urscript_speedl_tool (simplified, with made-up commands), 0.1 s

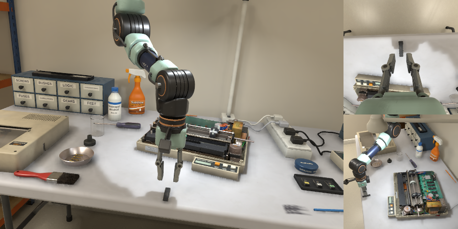R 19 356 586, 1 100 -1, -99 1 11, 28. Base. Camera 423, 2 32 95, 100 -8 0

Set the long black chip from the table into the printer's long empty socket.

speedl(in_tool([0.000, 0.000, 0.034, 0.00, 0.00, 0.00]), a=5)
rq_move(180)
set_base([0.000, 0.000, 0.00])
